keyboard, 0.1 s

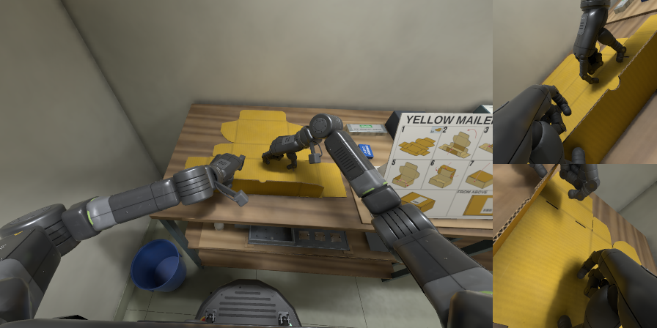R 113 574 447, -1 100 2, -97 -2 24, 39, tips 17 10 114, 15 84 116, 6 44 75, -10 40 66, -21 39 60. L -34 530 362, 11 97 22, -42 25 -87, 30, tips 13 -16 107, 16 -78 107, 6 -44 74, -10 -40 66, -22 -39 60. Base. Head 2 50. Camera 1402, 0 78 62, 100 0 0

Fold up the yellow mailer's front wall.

R> x15 thumb -1 0 0 L> a16 f3 s6 i1 e3 x1
